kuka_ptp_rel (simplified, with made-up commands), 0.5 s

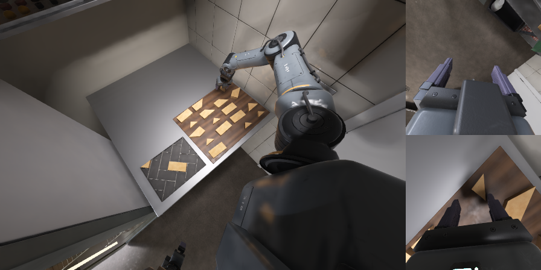R joints 68 77 -115 63 -33 0 -38, 370 -752 69, 17 -27 -95, -84 -54 0, 63. L joints -46 1 -3 130 16 -83 -13, 170 249 37, 0 0 -100, 0 -100 0, 94. Torso joints 613. Base. Head -64 67. Camera 185 -53 842, 17 -35 -92, -90 -43 0

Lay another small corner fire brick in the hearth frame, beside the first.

R: PTP_REL {A1 0.53, A2 -2.81, A3 -3.86, A4 -7.17, A5 1.83, A6 4.36, A7 3.26}
L: PTP_REL {A1 0.00, A2 0.08, A3 -0.12, A4 0.01, A5 0.04, A6 -0.01, A7 0.11}
